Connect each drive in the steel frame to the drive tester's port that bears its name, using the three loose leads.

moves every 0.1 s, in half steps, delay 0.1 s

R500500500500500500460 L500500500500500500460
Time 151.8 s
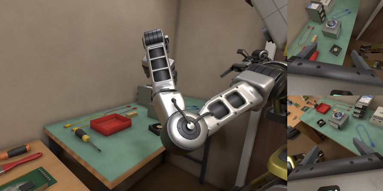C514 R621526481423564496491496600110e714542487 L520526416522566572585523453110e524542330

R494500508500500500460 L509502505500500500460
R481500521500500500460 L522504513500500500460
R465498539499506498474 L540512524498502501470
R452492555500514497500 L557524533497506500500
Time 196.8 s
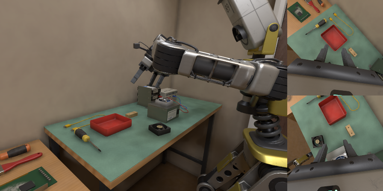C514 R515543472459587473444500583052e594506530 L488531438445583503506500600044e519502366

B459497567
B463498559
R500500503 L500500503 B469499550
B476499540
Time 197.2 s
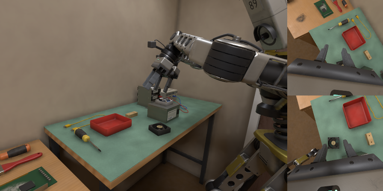C514 R522542444466587465428500570052e588506517 L503532405445583492485500599044e547502341

R500502503 B483499529
R498502504 L498500504 B490500516
R498502504 L498500504 B498500507
B505500509
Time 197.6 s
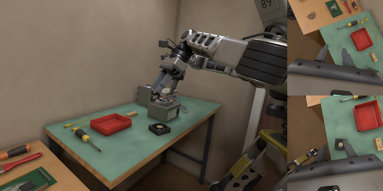C514 R527542432469587462422500563052e586506511 L512531392446583486476500597044e562502332

B512500519
R500500497 B519501532
R499500496 L499502496 B526501544
B531502554
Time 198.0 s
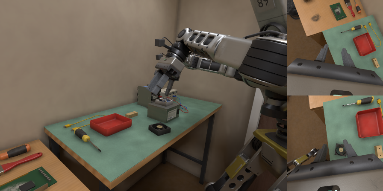C514 R519542424472587459418500557052e576506507 L507531382447583482469500595044e561501328

B535502562
B539502568
L500500497 B542503573
R499500498 B544503576
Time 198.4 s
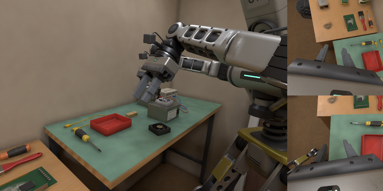C514 R501542398480587455408500540052e543506492 L498532354452583473451500587044e562502312

B545503577
R502500499 B544503576
B542503572
B538503567
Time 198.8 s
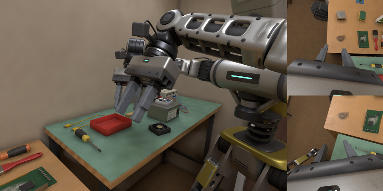C514 R487543362491587452402500518052e506506463 L494532319459583462432500573044e566502293

B534502560
B530502552
L500500503 B525501542
B518501532
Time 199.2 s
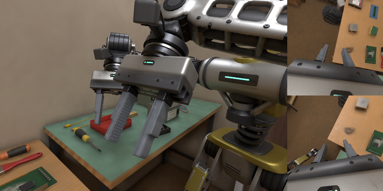C514 R483543334500587451400500500052e482506435 L497532293467583456420500561044e573502279

R500498503 L500498503 B511500520
hold
R498498504 L498498504 B501500496
B502500487
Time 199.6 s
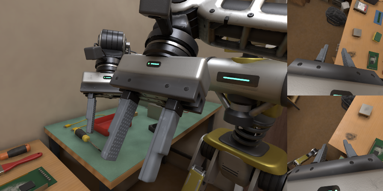C514 R482543326502587451400500495052e474506424 L498532286469583454418500557044e575502274

B505500479
R498502501 B507500470
B508500462
B509499454
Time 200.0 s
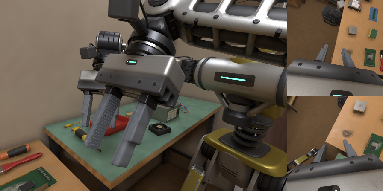C514 R476543334499587451400500503052e476506430 L489532292465583457422500562044e567502275

L498500501 B511499447
B513499441
R498500501 L498500501500502500500 B514499435
B514499430
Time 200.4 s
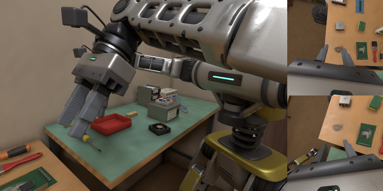C514 R465543351490587452402500519052e480506446 L470532308459583463434500575044e546501278

L500500503 B515499426
B515499423
B516499420
B516499419
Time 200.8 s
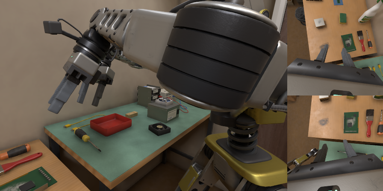C514 R455542374481587455408500538052e491506466 L452532331452583472450500587044e517502288

B517499419
B517499419
B516499421
B515499424
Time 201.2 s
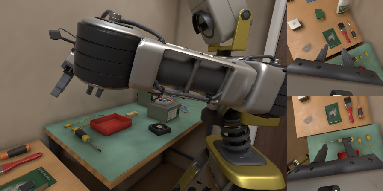C514 R450542409469587461422500562052e507506485 L435532368446583486476500597044e489502305

B515499427
B514499431
B513499437
B512499443
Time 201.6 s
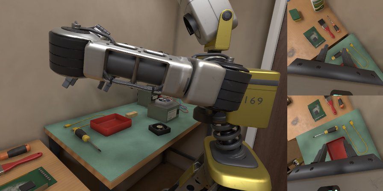C514 R453542433462587468435500576052e526506498 L430532396445583497495500600044e468502327

B510499449
L499500498 B508500456
B507500465
R500500497 L500500497 B506500473
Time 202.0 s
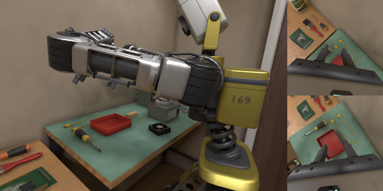C514 R459542453457587475450500586052e541506505 L430532421445583507513500599044e457502345

B504500482
R499500498 L500500497 B502500490
hold
R499500498
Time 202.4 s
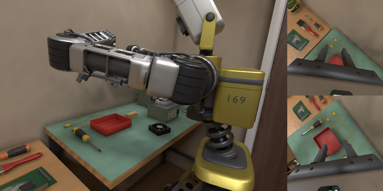C514 R461543459456587477454500589052e546506507 L431532427445583509517500598044e453502352

hold
hold
hold
R485502489498496501500 L484500490500494500500
R467506476498490504500 L465502480501488502500
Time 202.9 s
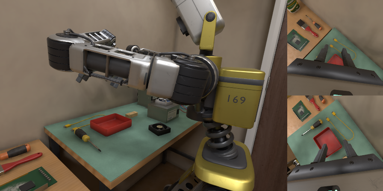C514 R461543458456587477454500589052e546506506 L431532427445583509517500598044e453502352

R445518462497484505500 L445504468500480503500
R431530451495480507500 L430506462500474503500
R420548445494476508500 L419510456501470504500
R413562440493474511500 L412516451501466504500
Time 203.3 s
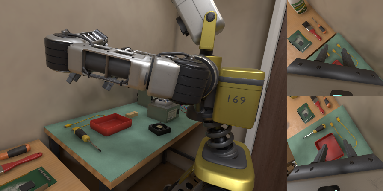C514 R450546451456585470444501583052e536510502 L420532421443582502503500600044e452502350

R414572441493474511500 L413524452499466506500
R421578443492476509500 L420528457499468506500
R436578454495482507500 L436534464498470504500
R451572466498490504500 L451538473498474504500
